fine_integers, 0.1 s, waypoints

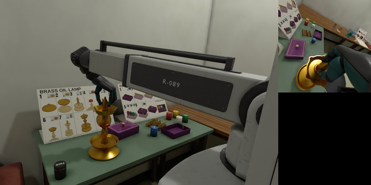R 653 130 260, 13 3 -99, -29 -96 -7, 27, tips 13 25 122, 21 68 123, 3 66 123, -12 61 119, -28 63 108. Base. Camera -84 381 493, 84 -49 -22, -49 -87 6
65348,13022,26027,-30533,4520,-1902,2700,1326,2519,12248,2101,6833,12349,344,6605,12329,-1218,6061,11940,-2790,6299,10763,0,0,0

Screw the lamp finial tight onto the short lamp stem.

65384,13114,26005,-31159,-2377,-741,3622,1426,2019,12148,2101,7432,12249,344,7405,12229,-1218,6961,11940,-2790,7199,10763,10,-10,-1
